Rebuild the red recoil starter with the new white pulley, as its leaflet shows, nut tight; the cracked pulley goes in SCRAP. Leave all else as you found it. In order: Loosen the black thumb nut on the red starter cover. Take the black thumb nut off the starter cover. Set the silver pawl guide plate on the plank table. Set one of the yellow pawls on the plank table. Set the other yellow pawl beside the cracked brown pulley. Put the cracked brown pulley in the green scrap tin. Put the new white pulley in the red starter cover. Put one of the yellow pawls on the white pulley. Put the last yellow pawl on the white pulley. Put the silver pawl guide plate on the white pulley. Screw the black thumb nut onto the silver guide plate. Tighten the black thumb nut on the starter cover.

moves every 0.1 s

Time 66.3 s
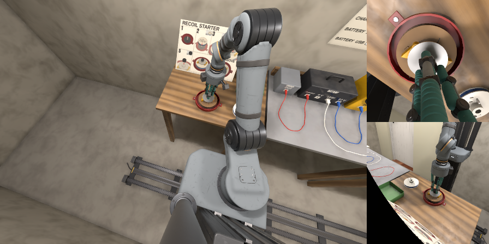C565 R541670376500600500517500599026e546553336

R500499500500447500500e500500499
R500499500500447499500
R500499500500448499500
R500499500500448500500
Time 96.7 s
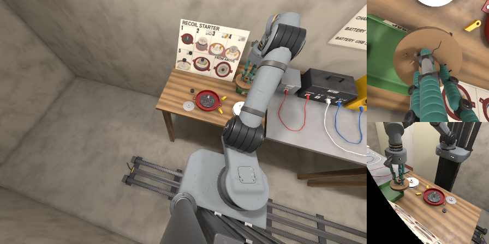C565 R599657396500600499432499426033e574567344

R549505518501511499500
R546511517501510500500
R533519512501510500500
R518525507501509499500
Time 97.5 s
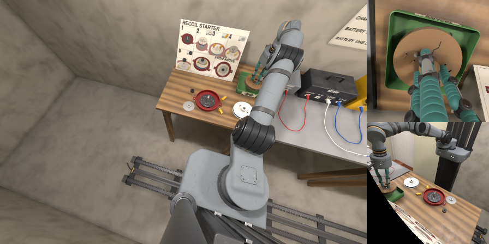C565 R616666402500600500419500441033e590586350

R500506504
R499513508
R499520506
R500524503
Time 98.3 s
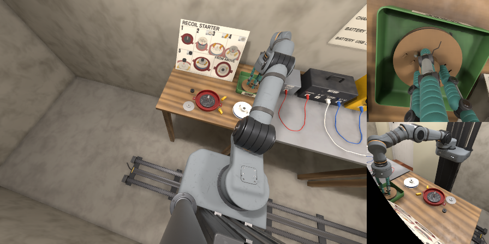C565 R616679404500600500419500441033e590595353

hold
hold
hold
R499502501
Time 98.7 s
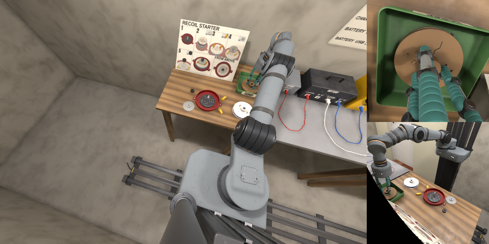C565 R616679404500600500419500441044e591596353

hold
hold
hold
R500487500
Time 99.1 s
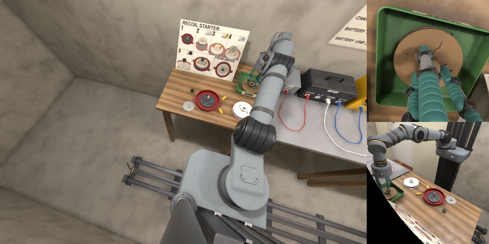C565 R616679404499600500419499441044e591596353

R499473499500500499503
R496466492
R491469481
R486480469
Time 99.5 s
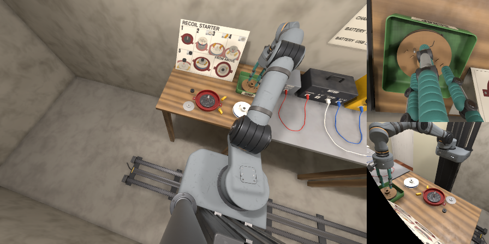C565 R614665399501600501419501441047e587582349

R481491460
R479497455
R479499454
R479500454
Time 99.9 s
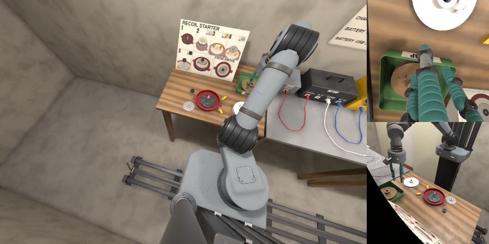C565 R605664379501600501419501441047e577564338

R479501454
R479504454
R480508456e483488479
R486516468
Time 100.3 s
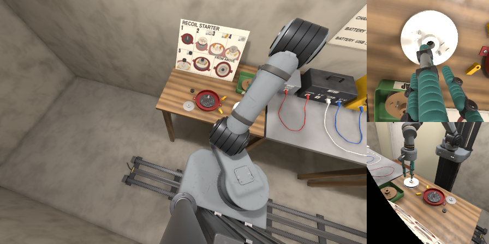C565 R596667361501600501419501441047e569555327

R492522482
R497517493
R500507498
hold
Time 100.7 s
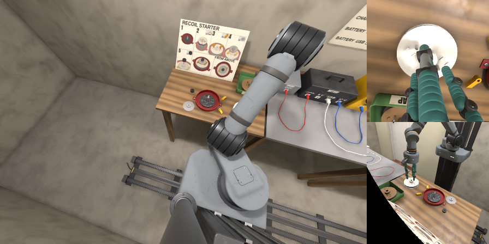C565 R594672357500600500419500441047e568556326

hold
R500507501
R500514501500501500500
R499516501
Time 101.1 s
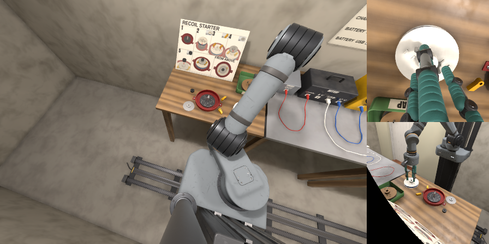C565 R594676357500600500419500441047e569558328

R499514500
R500510499
R500505500500500500460
R500501500500500500460
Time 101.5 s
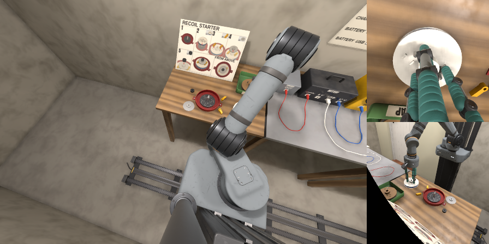C565 R594680358500600500419500441045e571561329

R500500500500500500460
R500500500500500500460
R500500500500500500466
hold
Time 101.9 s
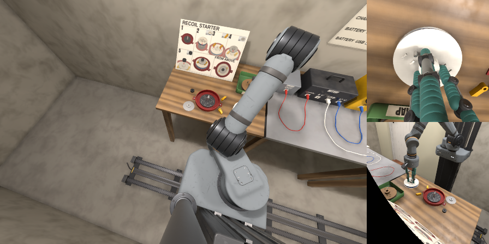C565 R594680358500600500419500441033e571561329

hold
hold
hold
R500483500
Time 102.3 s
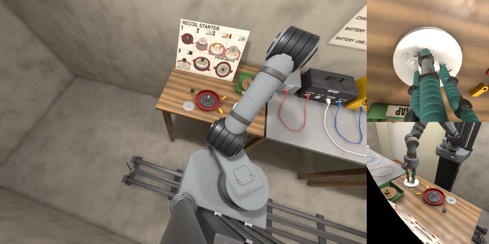C565 R594680358500600500419500441033e571561329

R500465500500499500500
R496455501500494500500
R488454504499489500500
R475463509499486500500
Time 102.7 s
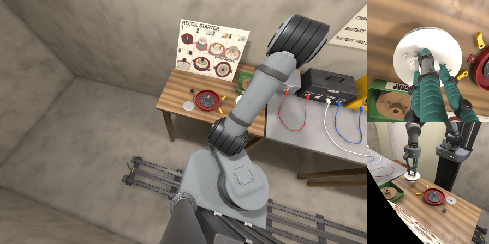C565 R591660359501600500426501433033e564551323

R461476514499486501500
R452489516500486501500
R449497517500486500500
R448500517500486500500
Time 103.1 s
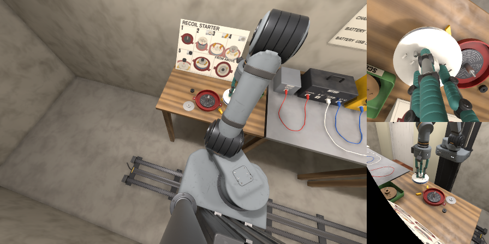C565 R570656366501600499442500418033e552548323

R448500517500486501500
R449500517500486501500
R451501516500486501500
R455508515501486500500
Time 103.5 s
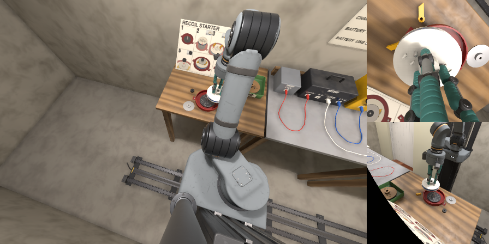C565 R551656372501600499458499409033e540550326

R463517512501487501500
R479523507501492501500
R494523502
R501514500
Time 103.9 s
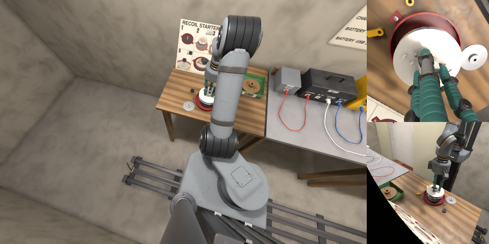C565 R541666375500600500470500405033e535554331

R501504499500500500500
hold
hold
R500500501
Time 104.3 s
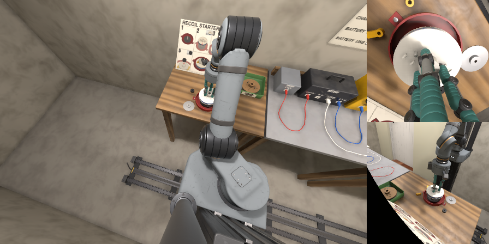C565 R541666375500600499470500404033e535555332

R500502501
R500507500
R500512500
R500515500
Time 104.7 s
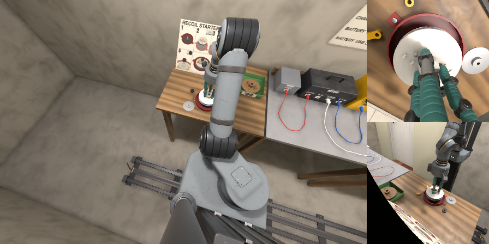C565 R541670376500600499470499405033e535556333

R500516500
R500515499
R500513500
R501507500
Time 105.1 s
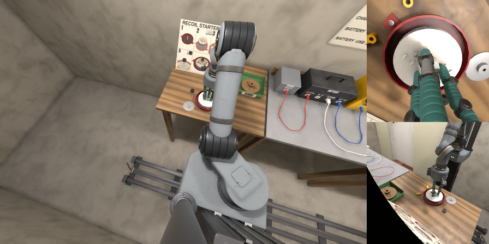C565 R541676376500600499470499404033e535560336

R501502500
hold
hold
R500501500500500500511
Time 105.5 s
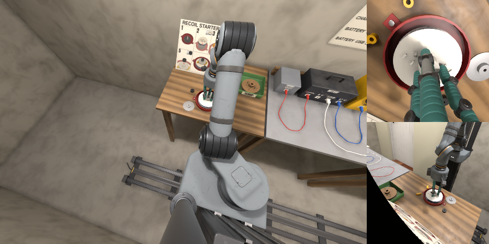C565 R541677376500600499470499405033e535560337

hold
hold
hold
hold
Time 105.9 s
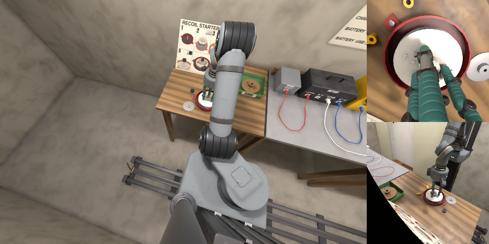C565 R541677376500600499470499405044e535560337

hold
R500496500
R500490500
R500482500
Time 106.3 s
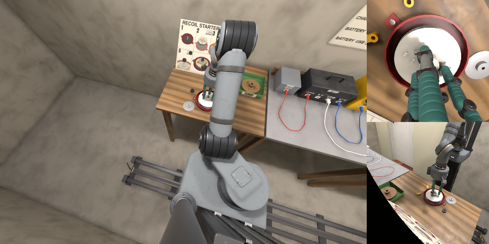C565 R541674376500600499470499405044e535559336

R500475500
R506476493500503500483
R517482481500507500500
R527490470500510500500
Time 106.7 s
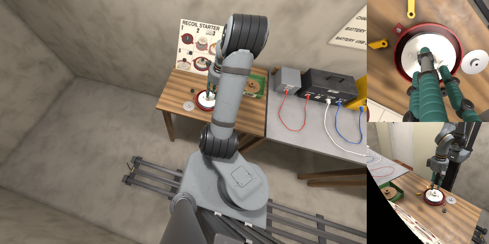C565 R546665370500600500464500407034e537552329

R533496463500511500500
R534505462499511500500
R532516464499511500500
R524525473499512500500
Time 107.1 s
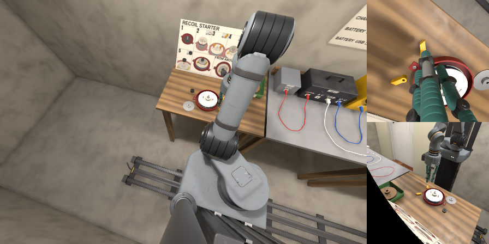C565 R559669354500600500448500414027e544548322

R513530485499512500500
R505525494499509499500
R501512498
R500502500
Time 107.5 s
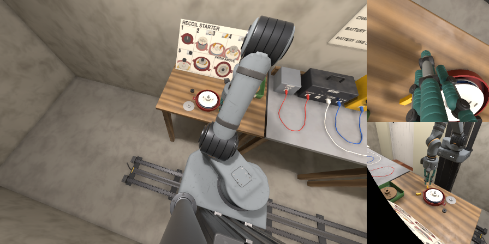C565 R562677352500600500440500420027e549553325

hold
hold
R500507500e499506502
R500514500500499500500
